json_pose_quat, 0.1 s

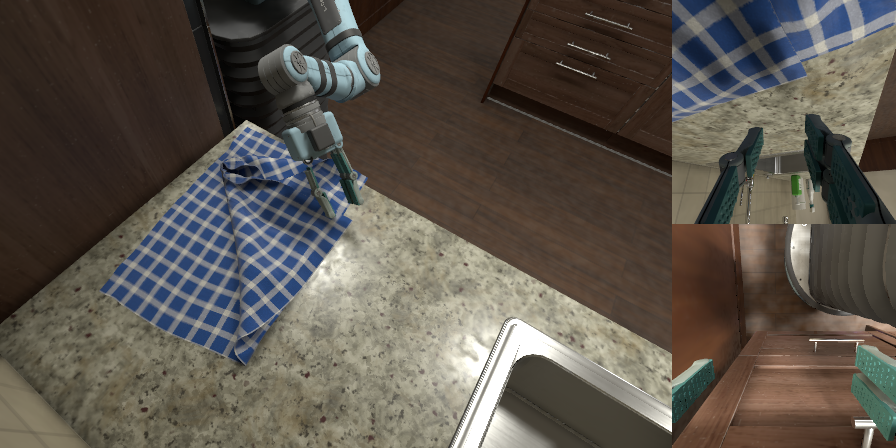R 222 -253 737, 0 0 -100, 0 100 0, 120. L 416 571 994, 23 66 -72, -93 37 4, 40. Camera 747 768 1527, -46 -28 -85, -57 82 3
{"right": {"position": [0.222, -0.253, 0.737], "rotation": [0.000, 0.000, 1.000, 0.000], "gripper": 0.120}, "left": {"position": [0.416, 0.571, 0.994], "rotation": [0.301, -0.515, 0.769, 0.227], "gripper": 0.040}}

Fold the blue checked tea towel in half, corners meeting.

{"right": {"position": [0.223, -0.253, 0.737]}, "left": {"position": [0.418, 0.577, 0.976], "rotation": [0.268, -0.538, 0.757, 0.255]}}
